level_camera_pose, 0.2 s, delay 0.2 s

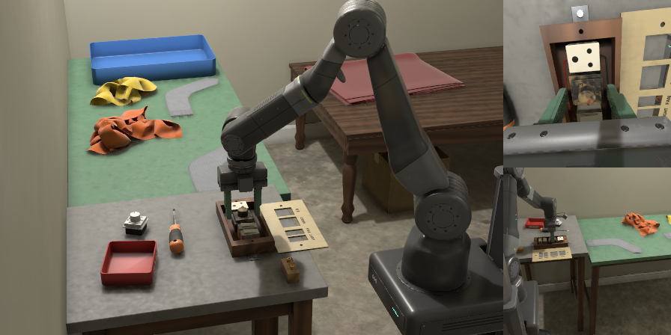R -29 911 1553, 0 100 0, 98 0 21, 57. Base. Camera 960, 0 45 89, 100 1 0
R493728638500600500598500521057 B500500500

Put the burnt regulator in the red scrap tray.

R493729638500600500598500521017
